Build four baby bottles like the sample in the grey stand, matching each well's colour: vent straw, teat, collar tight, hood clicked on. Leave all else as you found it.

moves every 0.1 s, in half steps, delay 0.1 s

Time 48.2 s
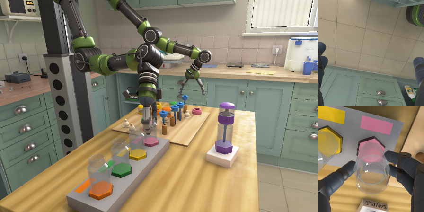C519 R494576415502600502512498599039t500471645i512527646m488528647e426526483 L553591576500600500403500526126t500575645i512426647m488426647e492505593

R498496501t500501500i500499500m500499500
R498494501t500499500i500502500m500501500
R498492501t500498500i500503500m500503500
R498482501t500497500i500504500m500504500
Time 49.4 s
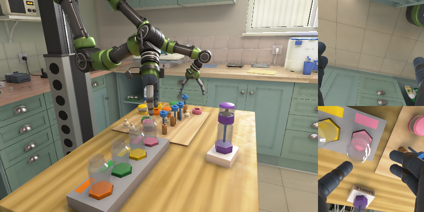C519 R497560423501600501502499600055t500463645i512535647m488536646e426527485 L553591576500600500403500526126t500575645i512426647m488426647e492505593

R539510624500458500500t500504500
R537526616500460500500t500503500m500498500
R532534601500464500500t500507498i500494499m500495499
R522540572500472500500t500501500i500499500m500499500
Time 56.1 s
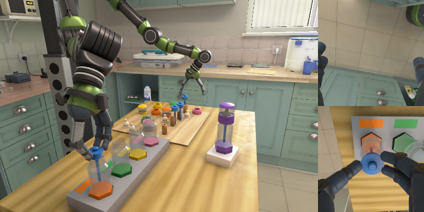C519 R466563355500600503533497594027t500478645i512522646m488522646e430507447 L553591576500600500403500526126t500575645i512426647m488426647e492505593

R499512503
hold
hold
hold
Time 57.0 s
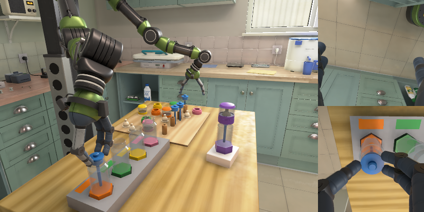C519 R466565355500600503533498594030t500476645i512524647m488523646e430507447 L553591576500600500403500526126t500575645i512426647m488426647e492505593

R501472506t500494500i500506500m500506500
R505462518501498502500m500504500
R513456534501494502500t500496500i500503500
R527460560500488500500
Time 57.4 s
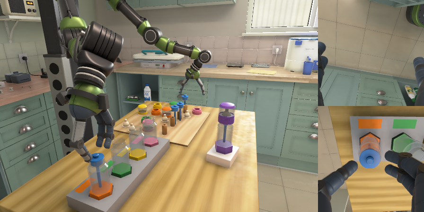C519 R467560357500600503533498594041t500471646i512529647m488529646e430507447 L553591576500600500403500526126t500575645i512426647m488426647e492505593

R538470586498482501500
R548484610500476500500m500501500
R554494623500474500500
R558502630500472500500
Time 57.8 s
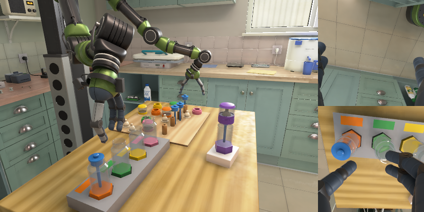C519 R473556371499600502522498597043t500469646i512530647m488529646e430514456 L553591576500600500403500526126t500575645i512426647m488426647e492505593

R558506630499470498500
R558510630500468500500
R558512630500468500500
R561512631500466500500
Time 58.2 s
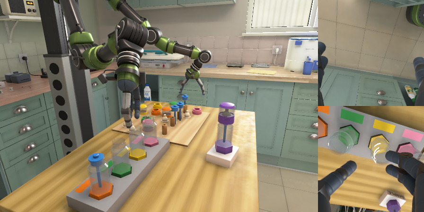C519 R484557393499600501505499600043t500469646i512530647m488530646e428522470 L553591576500600500403500526126t500575645i512426647m488426647e492505593

R559512632502466499500t500499500i500501500m500501500
R559512632501464497500
R559514632501464497500
R558514630499462498500
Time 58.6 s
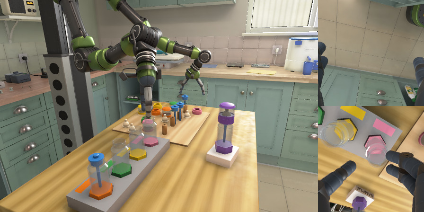C519 R494560415499600500484499599044t500469645i512530647m488530646e426526482 L553591576500600500403500526126t500575645i512426647m488426647e492505593

R560514629500462500500
R560514629502462499500
R558514630502462499500
R558514630501460497500
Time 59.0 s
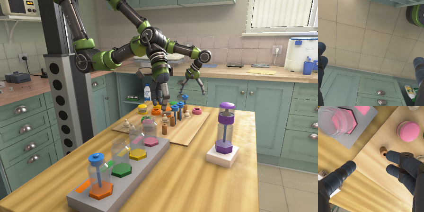C519 R505562437499600500463500593045t500468645i512530647m488530646e424528490 L553591576500600500403500526126t500575645i512426647m488426647e492505593

R556514626501460497500
R553516616501464497500
R546516602502470499500
R535516581500476500500
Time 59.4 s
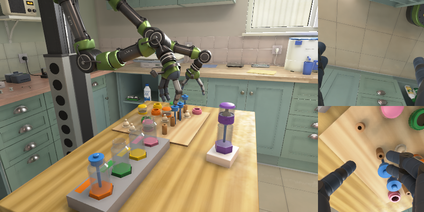C519 R516566460500600500441500581045t500468645i512530647m488530646e424529497 L553591576500600500403500526126t500575645i512426647m488426647e492505593

R526514559500482500500
R513510534
R506504515
hold
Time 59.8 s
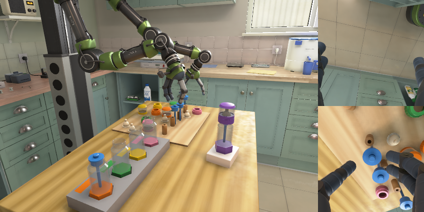C519 R519568467499600499435500576045t500468645i512530647m488530646e424529498 L553592576500600500403500526126t500575645i512426647m488426647e492505593

hold
hold
R498508501
R498518501
R498528501
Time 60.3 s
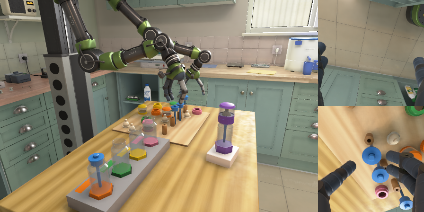C519 R519568467500600500435500576045t500468645i512530647m488530646e425529498 L553591576500600500403500526126t500575645i512426647m488426647e492505593

R498532501
R498530501
R498524501t500504500i500496500m500497500
R498516501t500505500i500495500m500496500
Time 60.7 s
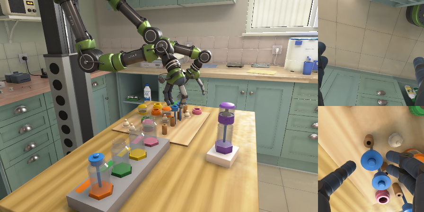C519 R519574467499600500435500576045t500468645i512530647m488530646e424529498 L553591576500600500403500526126t500575645i512426647m488426647e492505593

R498508501t500505500i500495500m500496500
Rt500505500i500495500m500496500
Rt500505500i500495500m500496500
Rt500505500i500495500m500496500
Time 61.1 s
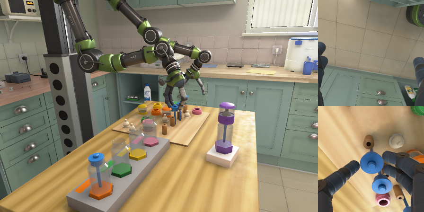C519 R519575467500600500435500576033t500475645i512524647m488526646e424529498 L553591576500600500403500526126t500575645i512426647m488426647e492505593

Rt500501500i500499500m500496501
Rt500499500m500496501
Rt500503499i500497499m500499500
R498494501t500507498i500495499m500499499
